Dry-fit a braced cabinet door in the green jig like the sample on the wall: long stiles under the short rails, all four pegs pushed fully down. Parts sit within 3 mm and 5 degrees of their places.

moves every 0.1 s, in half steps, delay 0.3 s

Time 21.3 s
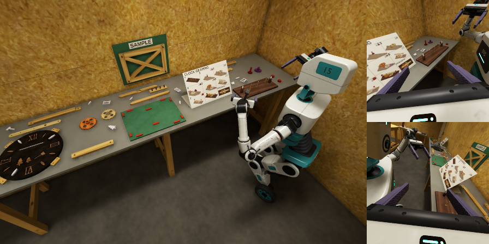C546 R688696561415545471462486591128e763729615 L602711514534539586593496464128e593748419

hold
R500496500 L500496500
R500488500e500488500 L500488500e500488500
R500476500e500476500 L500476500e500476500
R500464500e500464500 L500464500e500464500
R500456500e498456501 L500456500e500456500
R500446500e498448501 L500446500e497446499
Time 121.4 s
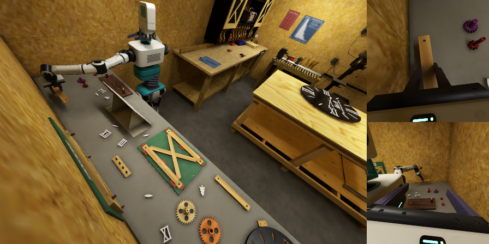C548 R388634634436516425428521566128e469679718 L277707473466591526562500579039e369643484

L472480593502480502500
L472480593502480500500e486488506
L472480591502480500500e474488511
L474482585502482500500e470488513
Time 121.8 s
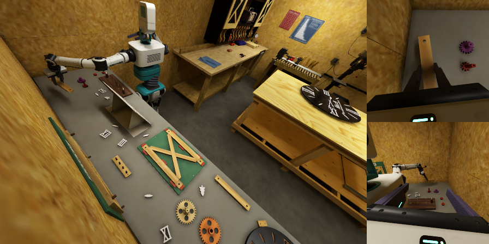C548 R388634635436516425428521566128e470679718 L271701493462590520549501587039e371637484

L479486572502484500500
L487490544
hold
hold
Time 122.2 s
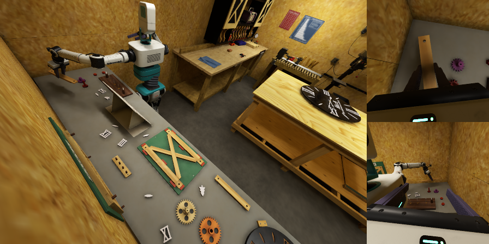C548 R388634635436516425428521566128e469679718 L265697513460590515536500593039e366634486

L502500498500498500500
hold
hold
hold
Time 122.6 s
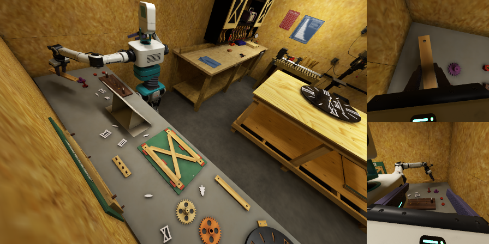C548 R388634634436516425428521566128e469679718 L264697516459590515534500594039e364633487

B497500500
B492500500
B486500500
B480500500
B474500501
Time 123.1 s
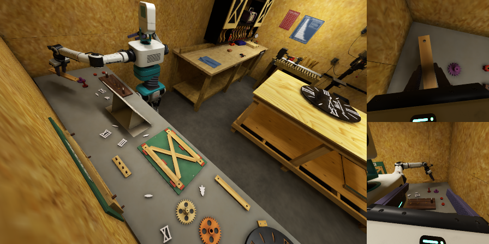C548 R389634634436516425428521566128e470679717 L265697516459590514533500594039e365633487

L500498500 B469500501
B464500500
B460500500
B455500501
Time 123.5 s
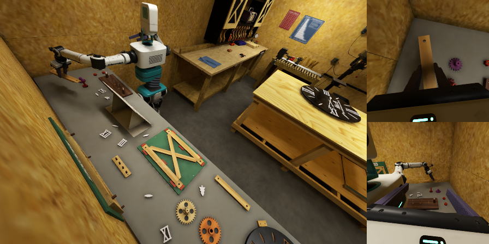C548 R395634629436516425428521566128e476679712 L271697510459590514533500594039e371633481

B451500501
B446500501
B443500500
B439500500
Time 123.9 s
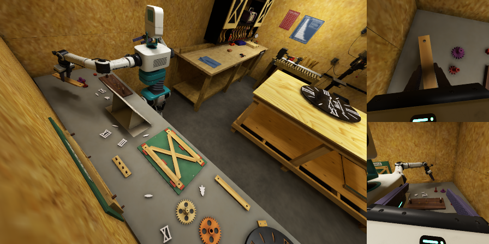C548 R408634617436516425428521566128e488679700 L284697498459590514533500594039e384633469

B436500501
B434500501
B432500501
B430500501
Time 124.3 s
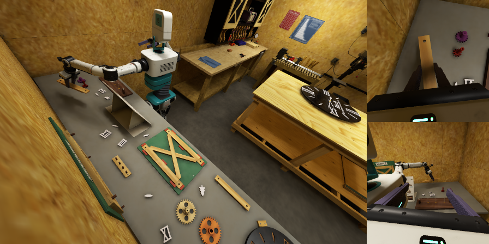C548 R426634600436516425428521566128e507679683 L302697481459590514533500594039e402633452

B429500501
B428500501
B427500501
B427500501
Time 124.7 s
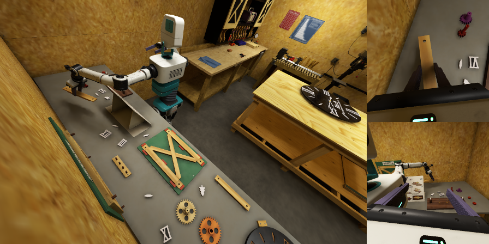C548 R448634579437516424427521565128e529679663 L325697460459590514532500595039e425633431

B428500501
B429500501
B431500501
B433500501
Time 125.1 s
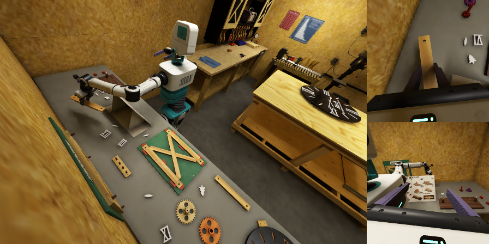C548 R472634557437516424427521565128e552679641 L349697438459590514532500595039e449633409

L500500500 B435500501
B437500501
B440500500
B444500500
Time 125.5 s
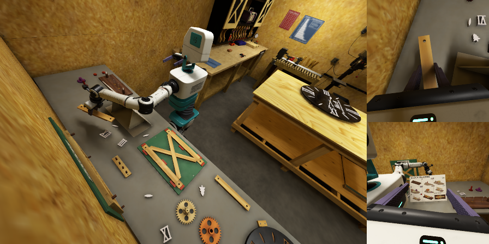C548 R495634536437516424427521565128e575679620 L372697416459590514532500595039e473633389

B448500501
B452499501
B456500501
B461500500
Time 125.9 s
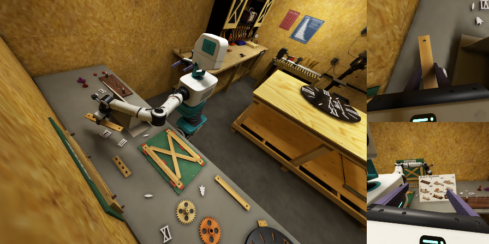C548 R515634518437516424427521565128e594679603 L392697398459590514532500595039e493633371

B466500500
B472500500
B477500501
B483500501
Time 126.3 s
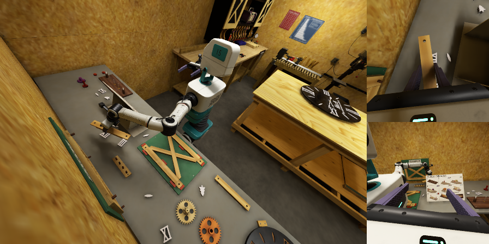C548 R530634505437516424427521565128e609679590 L407697385459590514532500595039e508633357

B488500500
B494500500
B497500500
B495500500
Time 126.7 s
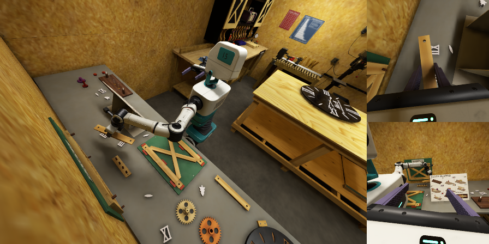C548 R537634498437516424427521565128e617679583 L415697377459590514531500595039e516633350

B489500500
B483500500
B477500500
B472500499
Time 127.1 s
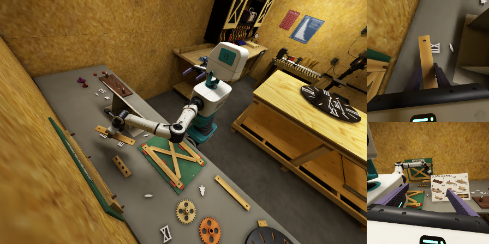C548 R539634497437516424427521565128e618679581 L417697376459590514531500595039e517633349

B467500499
B462500500
B458500500
B453500499
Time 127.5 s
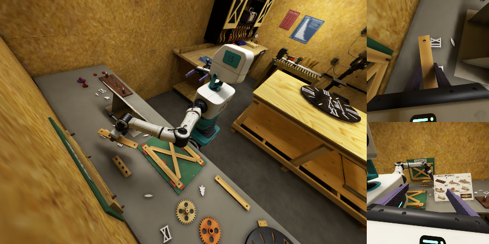C548 R546634490437516424427521565128e626679575 L424697370459590514532500595039e524633342

B449500499
B445500500
B441500500
B438500499
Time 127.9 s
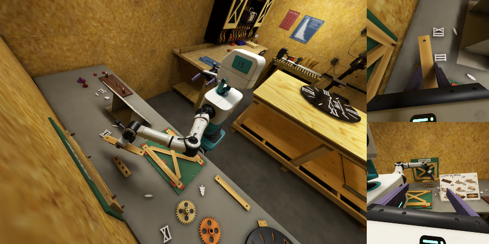C548 R560634478437516424427521565128e639679562 L437697358459590514532500595039e538633330

B436500499
B433500499
B431500500
B429500500
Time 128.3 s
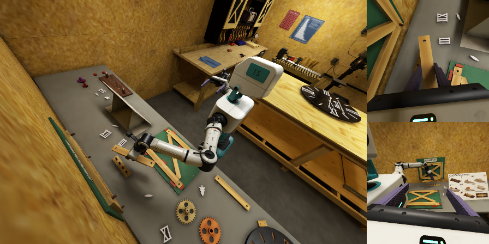C548 R579634461437516424427521565128e659679545 L457697341459590514532500595039e557633313

B428500499
B428500499
B427500499
B427500499
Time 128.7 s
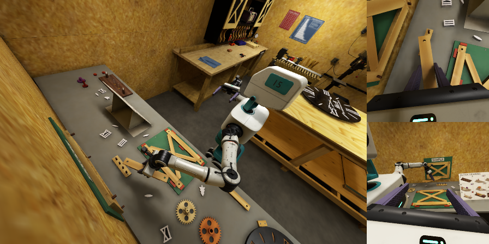C548 R602634441437516424427521565128e682679525 L479697321459590514532500595039e580633293

B428500499
B429500500
B431500500
B433500499
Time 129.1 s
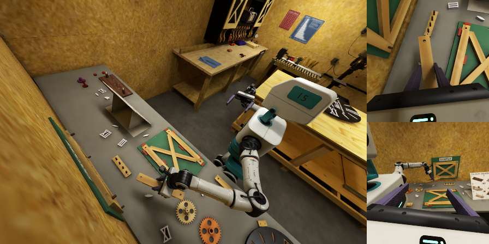C548 R623634422437516424427521565128e706679503 L500697302459590514532500595039e603633272

B435500499
B437500499
B440500500
B444500500
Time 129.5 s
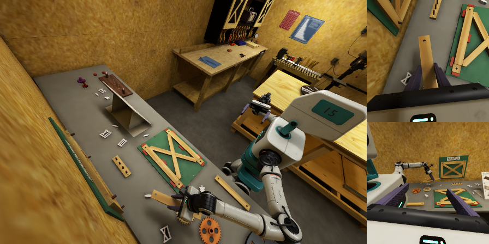C548 R649634399437516424427521565128e729679482 L526697279459590514532500595039e626633251

B448500500
B452500499
B457500499
B461500499
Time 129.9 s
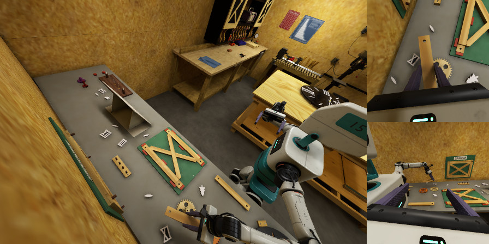C548 R669634381437516424427521566128e749679464 L546697261459590514533500595039e646633233

B466500500
B471500500
B477500500
B482500500
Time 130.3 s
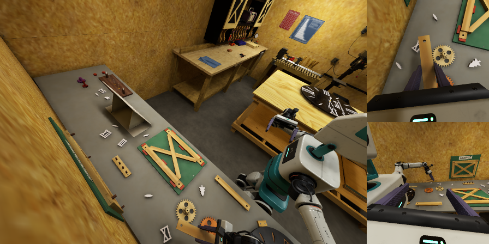C548 R684634368436516425428521566128e764679451 L560697249459590514533500594039e660633220

B488500500
B493500500
hold
hold
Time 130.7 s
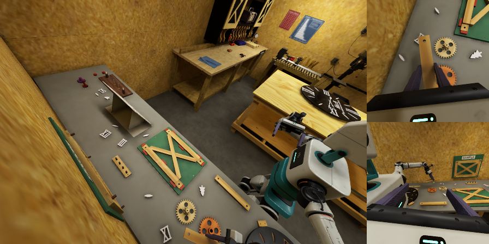C548 R692634360436516425428521566128e772679444 L568697241459590514533500594039e668633213

hold
hold
hold
L495500530500488500500
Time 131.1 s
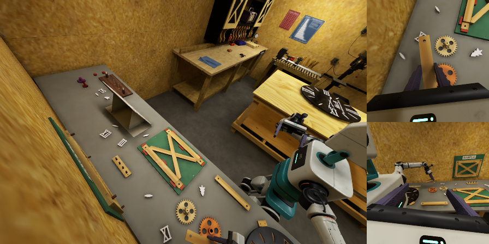C548 R693634359436516425428521566128e773679443 L569697240459590514533500594039e669633212

L487498562500476500500
L484500584500470500500
L484500592500468500500
L484498594500466500500
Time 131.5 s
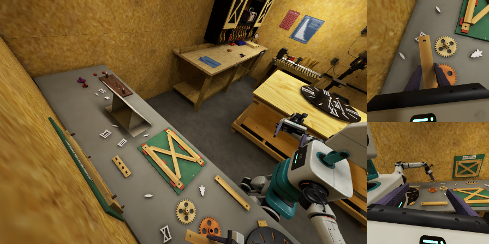C548 R693634359436516425428521566128e773679443 L569697243459590513529499596039e668633212

L482498594500464500500
L482498596502464500500
L484498594502464500500
L484500594500464500500
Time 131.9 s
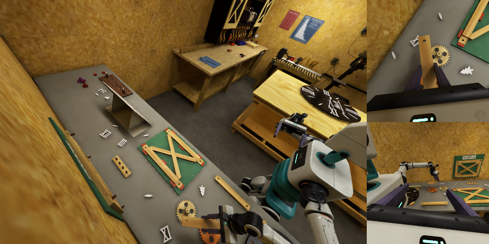C548 R693634359436516425428521566128e773679443 L565696262457590502505500600039e656635218

L482500594500464502500e418572606
L484502596500464502500e430554613
L486504596500466502500e440540621
L486512596498466500500e454530623
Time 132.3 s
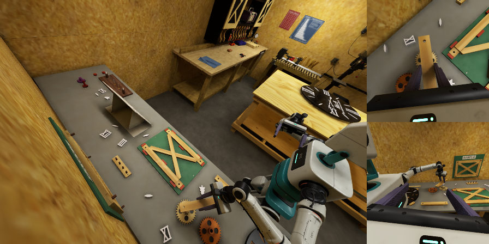C548 R693634359436516425428521566128e773679443 L561696283459591491478499598039e637652233

L486522596500466500500e464512621
L488530596500466502500e474492611
L486534590500468502500e484488608
L486546582500470502500e496500606
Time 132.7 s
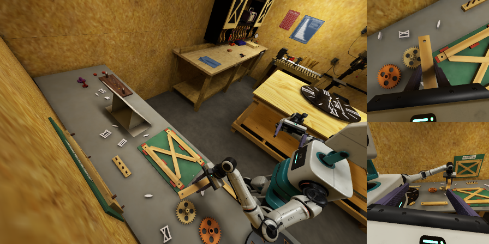C548 R693634359436516425428521566128e773679443 L558698304463591480452500588039e624661260

L489560568500476502500e504508592
L495568540502488502500
L496566514
L498544500502500500500
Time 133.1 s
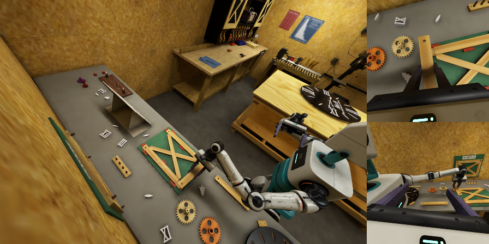C548 R693634359436516425428521566128e773679443 L555704322468590471433500575039e620660285

L500516500
hold
hold
L500510498
